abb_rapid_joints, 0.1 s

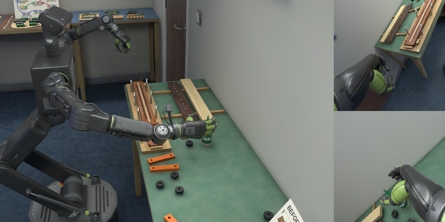R joints 102 70 -122 70 -138 -24 -39, 640 -443 170, 57 82 -10, 82 -57 1, 72, tips 15 5 125, 21 91 126, 4 92 125, -12 92 121, -28 96 107. L joints 121 98 -98 107 107 -79 -22, 370 439 152, 0 0 -100, -83 55 0, 6, tips 17 -32 107, 18 -62 108, 7 -44 74, -10 -40 66, -21 -39 60. Torso joints 336. Base. Camera 271 -1687 916, 15 86 -48, 99 -17 0
T_ROB_R: MoveAbsJ [102.5,70.0,-122.4,70.4,-137.5,-24.2,-38.9], vmax, fine, tool0;
T_ROB_R: g_MoveTo 71.7;
T_ROB_R: Set_thumb [14.9,4.6,124.7];
T_ROB_R: Set_index [20.8,90.9,125.5];
T_ROB_R: Set_middle [4.1,91.6,125.1];
T_ROB_R: Set_ring [-12.3,92.2,121.5];
T_ROB_R: Set_little [-27.8,95.8,106.6];
T_ROB_L: MoveAbsJ [121.4,97.5,-97.8,106.7,107.0,-79.1,-21.7], vmax, fine, tool0;
T_ROB_L: g_MoveTo 5.9;
T_ROB_L: Set_thumb [17.1,-31.9,106.8];
T_ROB_L: Set_index [18.4,-61.9,108.3];
T_ROB_L: Set_middle [6.7,-43.6,74.2];
T_ROB_L: Set_ring [-10.3,-40.3,65.9];
T_ROB_L: Set_little [-21.2,-39.2,59.7];
Set_torso [336.1];
Set_base [0.0,0.0,0.0];

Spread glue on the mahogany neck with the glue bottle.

T_ROB_R: MoveAbsJ [93.8,69.0,-118.1,68.2,-131.9,-27.4,-45.9], vmax, fine, tool0;
T_ROB_R: g_MoveTo 68.1;
T_ROB_R: Set_thumb [14.9,7.4,124.2];
T_ROB_R: Set_index [20.8,89.2,125.1];
T_ROB_R: Set_middle [4.1,90.1,125.1];
T_ROB_R: Set_ring [-12.3,88.5,121.4];
T_ROB_R: Set_little [-27.8,91.0,108.5];
T_ROB_L: g_MoveTo 5.8;
T_ROB_L: Set_thumb [17.3,-32.6,107.1];
T_ROB_L: Set_index [18.3,-61.9,108.2];
T_ROB_L: Set_middle [6.7,-43.6,74.3];
T_ROB_L: Set_ring [-10.4,-40.5,65.1];
T_ROB_L: Set_little [-20.8,-39.2,59.9];
Set_base [0.0,0.1,0.0];
